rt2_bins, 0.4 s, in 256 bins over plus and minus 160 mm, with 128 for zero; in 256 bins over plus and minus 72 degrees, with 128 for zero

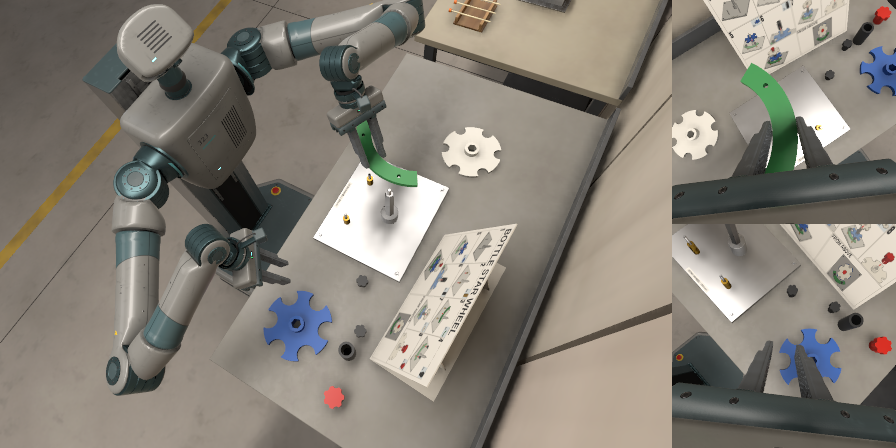R 459 -229 202, 29 24 -93, 64 -77 1, 36. L 526 123 281, 37 -18 -91, -42 -91 1, 40. Base. Camera 837 -371 1204, -30 29 -91, 85 51 -12

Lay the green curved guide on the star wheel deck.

0 129 126 127 128 128 128 183 129 126 128 128 128 128 195 123 134 130
